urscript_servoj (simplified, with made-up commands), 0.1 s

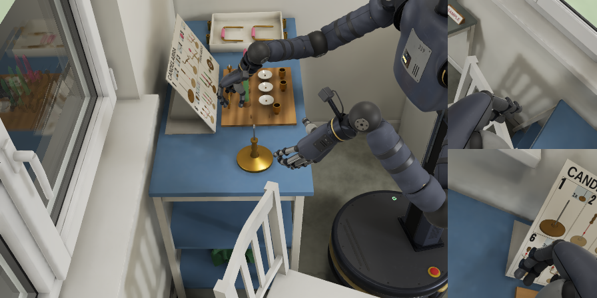R joints 44 25 -34 90 19 -93 59, 633 -212 172, -4 14 -99, 87 -48 -10, 38, tips 15 21 124, 24 74 125, 6 73 126, -10 40 66, -21 39 59. L joints 44 47 -14 118 63 -90 102, 551 218 394, 25 -80 -55, -75 -52 42, 96, tips 15 12 123, 21 -106 124, 4 -106 125, -13 -107 122, -28 -104 102. Torso joints 769. Base. Camera 843 1123 1332, -9 -69 -72, -98 18 -6
right: servoj([0.7705, 0.4316, -0.6016, 1.5679, 0.3393, -1.6275, 1.0281])
right: rq_move(155)
right: set_thumb([0.015, 0.021, 0.124])
right: set_index([0.024, 0.074, 0.125])
right: set_middle([0.006, 0.073, 0.126])
right: set_ring([-0.010, 0.040, 0.066])
right: set_little([-0.021, 0.039, 0.059])
left: servoj([0.7601, 0.8279, -0.2457, 2.0571, 1.0982, -1.5626, 1.7856])
left: rq_move(0)
left: set_thumb([0.015, 0.012, 0.123])
left: set_index([0.021, -0.106, 0.124])
left: set_middle([0.004, -0.106, 0.125])
left: set_ring([-0.013, -0.107, 0.122])
left: set_little([-0.028, -0.104, 0.102])
set_torso([0.769])
set_base([0.000, 0.000, 0.0000])

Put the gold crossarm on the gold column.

right: servoj([0.7856, 0.5022, -0.6026, 1.4798, 0.3844, -1.5698, 0.9585])
right: set_index([0.024, 0.073, 0.125])
right: set_little([-0.022, 0.039, 0.060])
left: servoj([0.7620, 0.8273, -0.2467, 2.0575, 1.0980, -1.5641, 1.7867])
set_base([0.000, 0.000, 0.0002])
